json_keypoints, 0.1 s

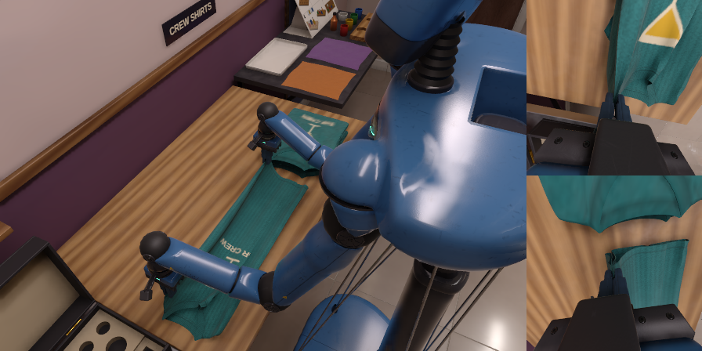R 535 -298 105, 4 0 -100, -100 0 -4, 5. L 534 320 105, 4 0 -100, -100 0 -4, 7. Base. Camera -8 702 1144, 35 -62 -70, -89 -46 -3
{"right": {"points": [530.3, -298.0, 225.0, 547.7, -298.4, 105.6, 522.9, -298.5, 104.6]}, "left": {"points": [528.7, 319.7, 225.3, 520.1, 319.7, 104.8, 547.3, 319.7, 105.9]}, "base": [0.0, 0.0, 0.000]}

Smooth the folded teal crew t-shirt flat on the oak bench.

{"right": {"points": [535.7, -298.7, 218.8, 552.7, -298.6, 99.3, 526.3, -298.6, 98.5]}, "left": {"points": [534.3, 321.3, 218.3, 525.1, 320.8, 97.9, 551.4, 320.8, 98.8]}, "base": [0.0, 0.1, 0.000]}
